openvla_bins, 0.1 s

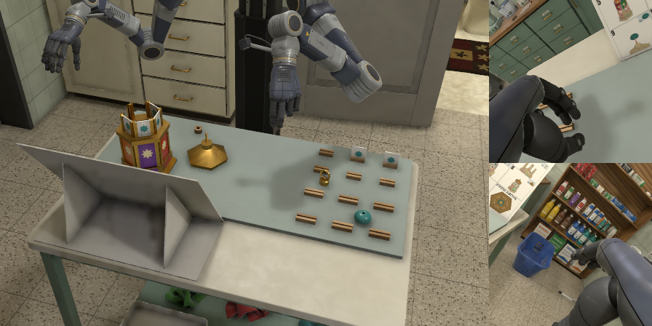R -535 -287 1642, -11 96 24, -23 21 -95, 96, tips 15 -12 123, 21 106 124, 4 106 125, -13 107 122, -28 104 102. L 82 -112 1401, -2 81 58, 2 -58 81, 17, tips 15 -30 124, 23 -63 125, 6 -63 125, -10 -40 66, -22 -39 60. Base. Camera 1813, 1 -78 -63

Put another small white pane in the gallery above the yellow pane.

128 128 128 128 128 128 255 128 128 128 128 128 128 128 128 128 128 128 128 128 128 128 146 131 131 130 132 130 46 128 128 128 128 128 128 128 128 128 128 128 128 128 128 128 128 128 128
